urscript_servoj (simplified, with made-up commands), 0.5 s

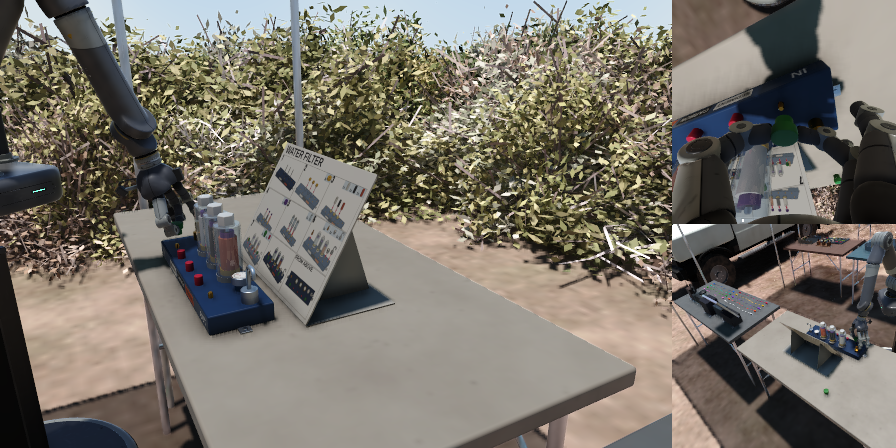R joints -31 24 15 137 -56 10 -23, 371 305 91, 20 17 -96, -47 88 6, 25, tips 0 -25 157, 30 95 176, 0 23 159, -30 94 176. Torso joints 854. Base. Camera 1301 -676 518, -42 85 -31, 90 43 -2
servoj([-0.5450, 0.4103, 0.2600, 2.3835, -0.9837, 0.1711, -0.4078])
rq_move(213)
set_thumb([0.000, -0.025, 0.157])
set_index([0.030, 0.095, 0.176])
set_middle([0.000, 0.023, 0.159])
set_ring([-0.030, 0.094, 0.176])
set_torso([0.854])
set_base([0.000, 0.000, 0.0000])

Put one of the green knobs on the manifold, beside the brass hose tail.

servoj([-0.5937, 0.4207, 0.2018, 2.3977, -1.0621, 0.1269, -0.3227])
rq_move(238)
set_thumb([0.000, -0.009, 0.148])
set_middle([0.000, -0.003, 0.145])
set_base([0.000, 0.000, 0.0002])
